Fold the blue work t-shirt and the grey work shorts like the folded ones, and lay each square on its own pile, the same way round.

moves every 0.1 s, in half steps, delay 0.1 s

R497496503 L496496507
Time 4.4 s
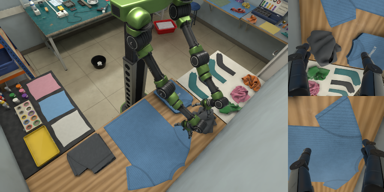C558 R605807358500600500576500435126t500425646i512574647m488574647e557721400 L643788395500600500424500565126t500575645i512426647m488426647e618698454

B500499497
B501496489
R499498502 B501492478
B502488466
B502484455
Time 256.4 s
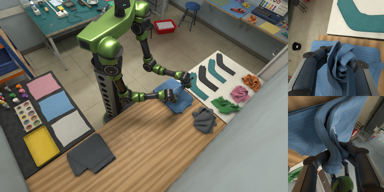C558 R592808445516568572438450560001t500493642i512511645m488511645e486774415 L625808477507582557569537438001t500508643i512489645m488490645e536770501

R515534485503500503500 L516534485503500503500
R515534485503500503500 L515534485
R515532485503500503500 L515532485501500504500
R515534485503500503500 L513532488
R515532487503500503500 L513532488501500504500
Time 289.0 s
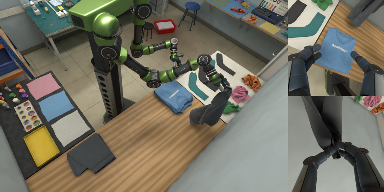C558 R647693387583552479525499597000t500492643i512509645m488509646e535714415 L601770494542577452450475417075t500547645i512454646m488455646e502742516

R489450499497502488500 L480478495474504476500t500501500
R489452499497502488500 L481476499474502476500t500501500
R489456499497502488500 L484476501477500479500i500499500
R489458499497502490500 L484476501479500479500
R490462501498502492500t500518491 L485478500482500480500
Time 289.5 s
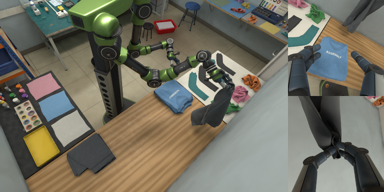C558 R646683387586545477526500596000t500492643i512509645m488509646e536713416 L597766493553558438444469423077t500548645i512454646m488453646e496741513

R492466500498500492500 L486478502484498482500t500501500i500499500m500499500
R492468500498500492500 L488480501485498484500
R491472498498500492500 L488480503487498485500
R491476498 L490482503488498487500
R494480500499502496500 L490484503490498488500
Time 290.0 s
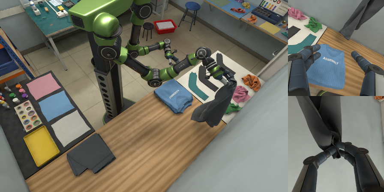C558 R645676387588540475527500596000t500492643i512509645m488509646e537713416 L595761493560543432440468427078t500549645i512453646m488453646e493741510

R494482500499502496500 L492488502493498490500
R494486500 L492490502493498491500
R494490500 L494492502
R496492499499500498500 L494494502497498497500
R496494499
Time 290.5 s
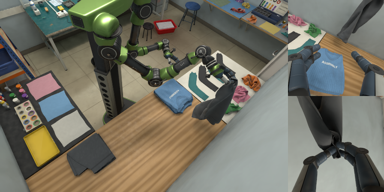C558 R644673387589538474528500596000t500492643i512509645m488509646e537712416 L594758494563535431439468428078t500549645i512453646m488453646e491740509

hold
L498498499
hold
hold
hold
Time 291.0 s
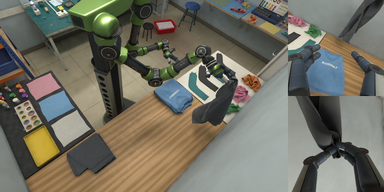C558 R644673386589538474528500596000t500492643i512509645m488509646e537712416 L594758494564534431439468427078t500549645i512453646m488453646e491740508

hold
L496498499
R494498500
hold
hold
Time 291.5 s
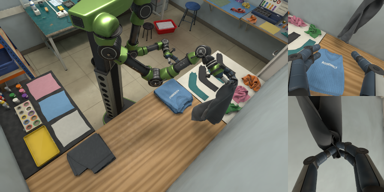C558 R644673387589538474528500596000t500492643i512509645m488509646e537712416 L594758494564534431439468427078t500549645i512453646m488453646e491740508

R496496499
hold
hold
hold
hold
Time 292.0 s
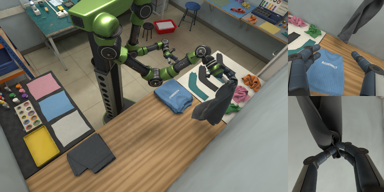C558 R644672386589538474528500596000t500492643i512509645m488509646e537712416 L594758494564534431439468427078t500549645i512453646m488453646e491740508

hold
hold
hold
hold
hold
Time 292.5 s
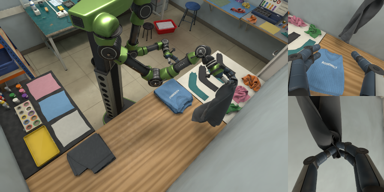C558 R644672386589538474528500596000t500492643i512509645m488509646e537712416 L594758494564534431439468427078t500549645i512453646m488453646e491740508

hold
hold
hold
hold
hold
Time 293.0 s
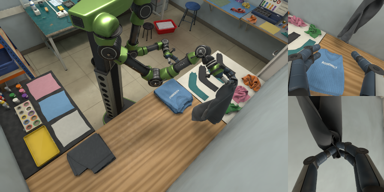C558 R644672386589538474528500596000t500492643i512509645m488509646e537712416 L594758494564534431439468427078t500549645i512453646m488453646e491740508

hold
hold
hold
hold
hold
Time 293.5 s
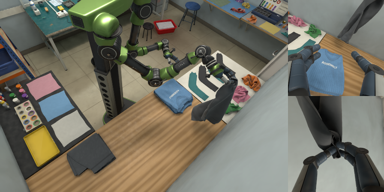C558 R644672386589538474528500596000t500492643i512509645m488509646e537712416 L594758494564534431439468427078t500549645i512453646m488453646e491740508

hold
hold
hold
hold
hold
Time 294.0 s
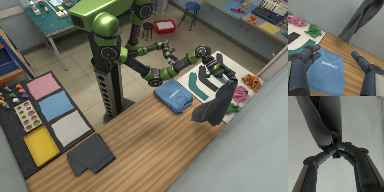C558 R644672386589538474528500596000t500492643i512509645m488509646e537712416 L594758494564534431439468427078t500549645i512453646m488453646e491740508

hold
hold
hold
hold
hold
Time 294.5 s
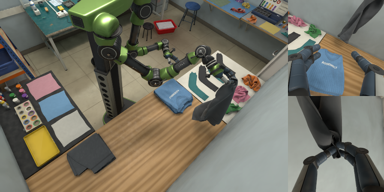C558 R644672386589538474528500596000t500492643i512509645m488509646e537712416 L594758494564534431439468427078t500549645i512453646m488453646e491740508

hold
hold
hold
hold
hold
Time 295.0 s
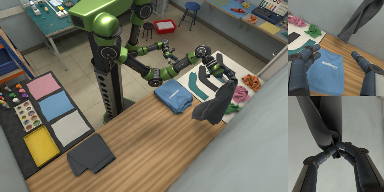C558 R644672386589538474528500596000t500492643i512509645m488509646e537712416 L594758494564534431439468427078t500549645i512453646m488453646e491740508

hold
hold
hold
hold
hold
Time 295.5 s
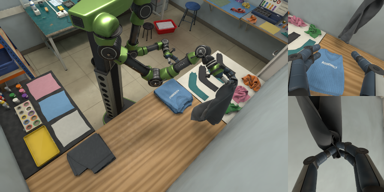C558 R644672386589538474528500596000t500492643i512509645m488509646e537712416 L594758494564534431439468427078t500549645i512453646m488453646e491740508

hold
hold
hold
hold
hold
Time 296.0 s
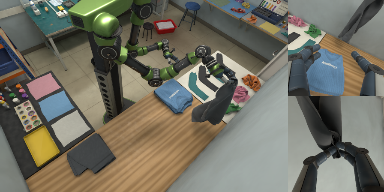C558 R644672386589538474528500596000t500492643i512509645m488509646e537712416 L594758494564534431439468427078t500549645i512453646m488453646e491740508

hold
hold
hold
hold
hold
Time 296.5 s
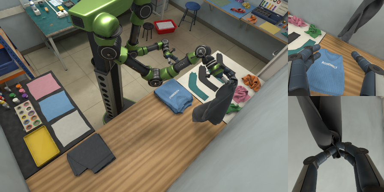C558 R644672386589538474528500596000t500492643i512509645m488509646e537712416 L594758494564534431439468427078t500549645i512453646m488453646e491740508

hold
hold
hold
hold
hold
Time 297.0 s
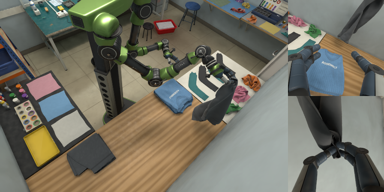C558 R644672386589538474528500596000t500492643i512509645m488509646e537712416 L594758494564534431439468427078t500549645i512453646m488453646e491740508

hold
hold
hold
hold
hold
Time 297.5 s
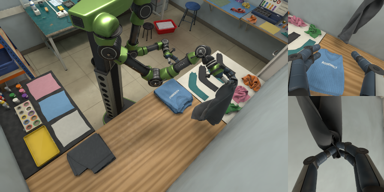C558 R644672386589538474528500596000t500492643i512509645m488509646e537712416 L594758494564534431439468427078t500549645i512453646m488453646e491740508

hold
hold
hold
hold
hold
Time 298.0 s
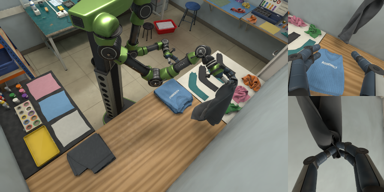C558 R644672386589538474528500596000t500492643i512509645m488509646e537712416 L594758494564534431439468427078t500549645i512453646m488453646e491740508

hold
hold
hold
hold
hold
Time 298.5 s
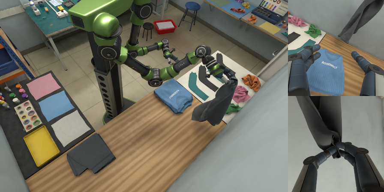C558 R644672386589538474528500596000t500492643i512509645m488509646e537712416 L594758494564534431439468427078t500549645i512453646m488453646e491740508

hold
hold
hold
hold
hold
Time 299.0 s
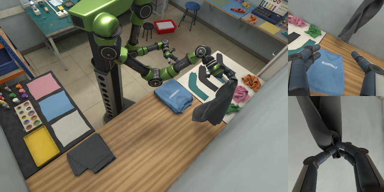C558 R644672386589538474528500596000t500492643i512509645m488509646e537712416 L594758494564534431439468427078t500549645i512453646m488453646e491740508

hold
hold
hold
hold
hold
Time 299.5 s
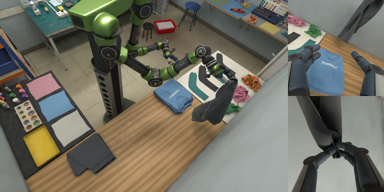C558 R644672386589538474528500596000t500492643i512509645m488509646e537712416 L594758494564534431439468427078t500549645i512453646m488453646e491740508

hold
hold
hold
hold
hold
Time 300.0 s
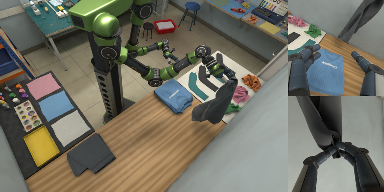C558 R644672386589538474528500596000t500492643i512509645m488509646e537712416 L594758494564534431439468427078t500549645i512453646m488453646e491740508

B494499492
B484499479
B471499462
B461498449
B452498437
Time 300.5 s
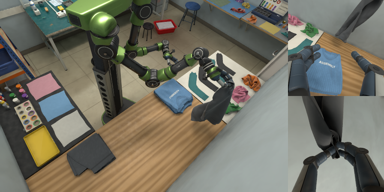C558 R635673379587538469533500594000t500492643i512509645m488509646e528712415 L591759489560534428435467431078t500549645i512453646m488453646e487740509

R484492501 B446498430
Rt500518490 B443499426
B444499426
B447499429
B453499436
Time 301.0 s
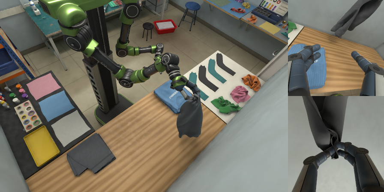C558 R579672353578537449555499583000t500492643i512509645m488509646e487712413 L564757470541534415420468449078t500549645i512453646m488453646e470740515

B461498448
B471498461
B483499477
hold
hold
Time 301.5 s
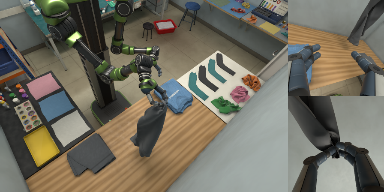C558 R539672343568537437568500573000t500492643i512509645m488509646e460712418 L545757462526534409413468463078t500549645i512453646m488453646e461740521

hold
hold
hold
hold
hold
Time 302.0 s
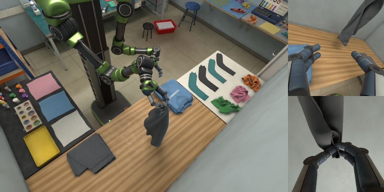C558 R542673342567538437569500573000t500492643i512509645m488509646e460712418 L547758461525534409413467463078t500549645i512453646m488453646e461740521

hold
hold
hold
hold
hold
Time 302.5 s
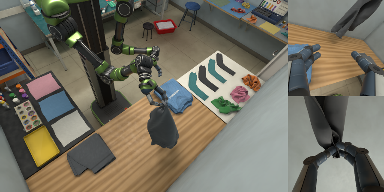C558 R541673343567538437569500573000t500492643i512509645m488509646e460712418 L546758461526534409413468463078t500549645i512453646m488453646e460740521

hold
hold
hold
hold
hold
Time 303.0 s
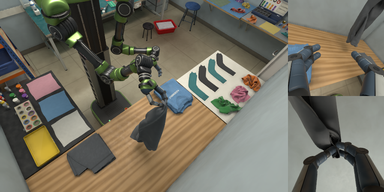C558 R541672343567537436569500573000t500492643i512509645m488509646e460712418 L546758461526534409413468463078t500549645i512453646m488453646e460740521

R498498501
hold
hold
hold
hold
